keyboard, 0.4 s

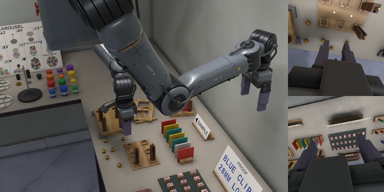R 352 667 1006, 0 100 0, 29 0 -96, 94. L -97 899 1151, 0 100 0, 29 0 -96, 32. Base. Camera 1035, -1 54 84, 100 3 0

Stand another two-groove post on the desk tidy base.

L> d35 f13 s55
